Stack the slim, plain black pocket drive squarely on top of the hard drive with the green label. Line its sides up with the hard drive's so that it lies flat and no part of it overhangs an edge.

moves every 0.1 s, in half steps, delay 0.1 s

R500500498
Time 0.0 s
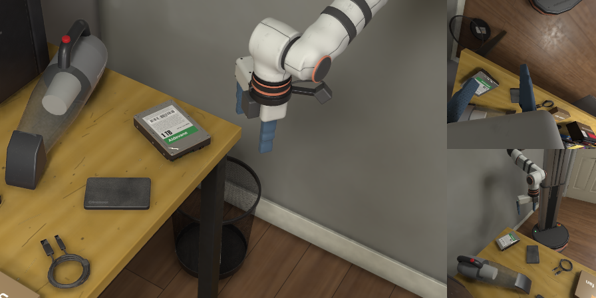C544 R527714475500600500535500406096e582632506

R482498500500502500500
R452496506500506500500
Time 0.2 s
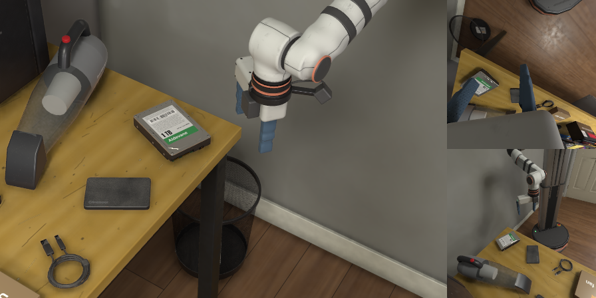C544 R527714476500600500535500406096e582632506

R424494507502512500500
R405490505502514500500
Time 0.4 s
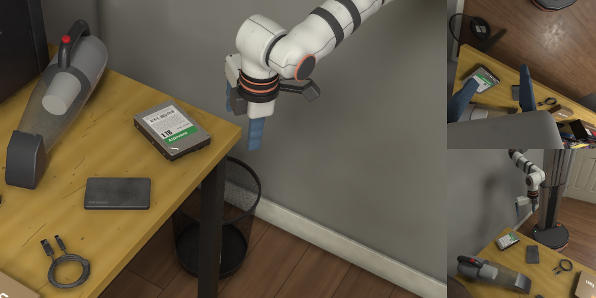C544 R520714477500600500532500405096e580636504

R398484498500514500500
R397476494500516502500
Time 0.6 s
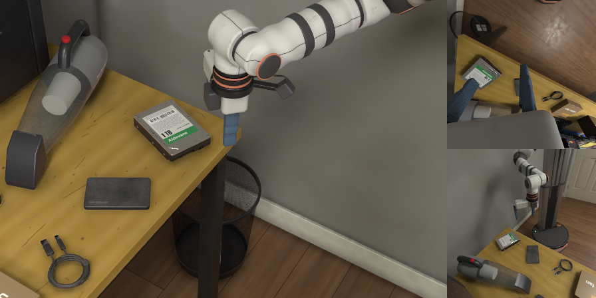C544 R509713477501600500526499404096e576645497

R400470488502516502500
R400466481502514502500
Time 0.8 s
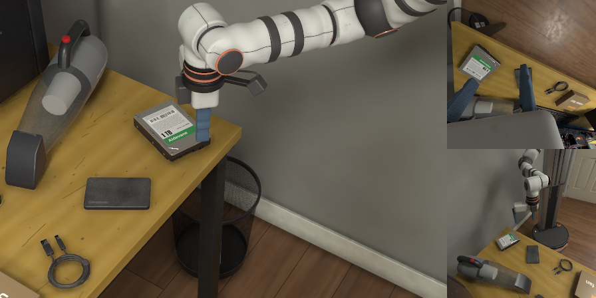C544 R498710477500600499521499402096e568651488

R403462475502514502500
R406458470502516502500
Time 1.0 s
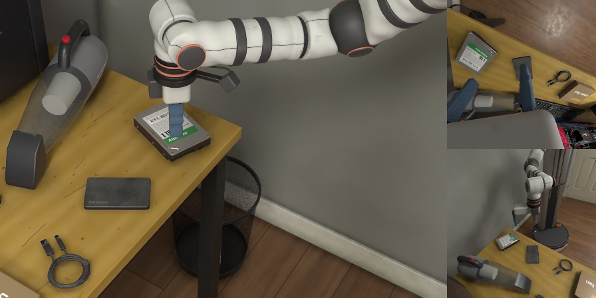C544 R486706475500600499515499401096e557653479

R414456468502516502500
R422458469502514502500
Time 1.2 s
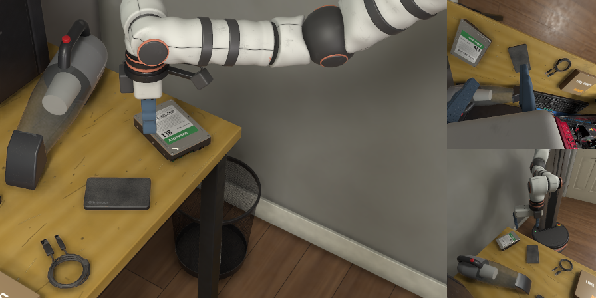C544 R476702472501600499509499400096e547651469

R438464476502510502500
R456472482
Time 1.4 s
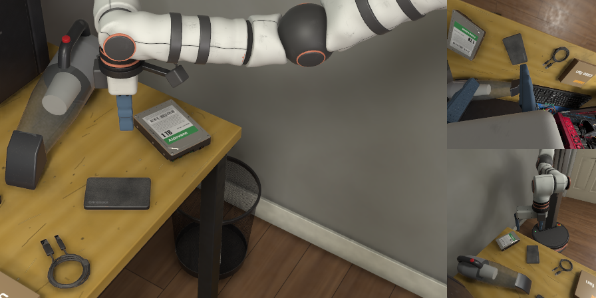C544 R466697468501600500504500400096e534641458

R475482489
hold
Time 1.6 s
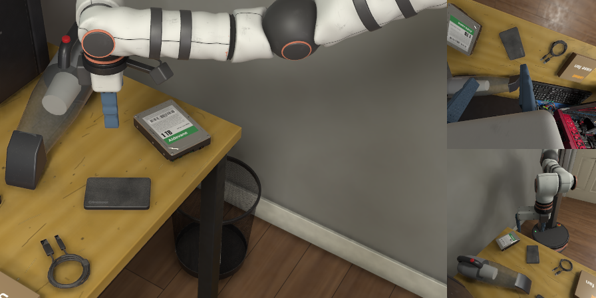C544 R464695467501600500504500400096e531639456

hold
hold
